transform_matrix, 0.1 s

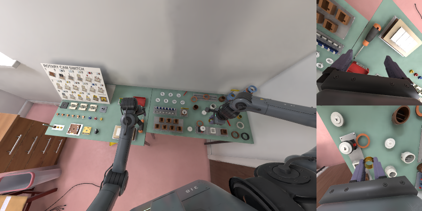R 269 -442 88, 0 0 -100, 85 -52 0, 26. L 461 46 126, 0 0 -100, 0 100 0, 94. Base. Camera 215 -19 821, 37 -13 -92, -33 -94 0
right matrix: 0.520 0.854 0.003 0.269 0.854 -0.520 -0.003 -0.442 -0.001 0.004 -1.000 0.088; gripper: 0.026
left matrix: -1.000 0.000 0.000 0.461 0.000 1.000 0.000 0.046 0.000 0.000 -1.000 0.126; gripper: 0.094
base: 0.000 0.000 0.000

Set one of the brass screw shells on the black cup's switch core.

right matrix: 0.256 0.967 0.004 0.252 0.967 -0.256 -0.002 -0.398 -0.001 0.004 -1.000 0.094; gripper: 0.020
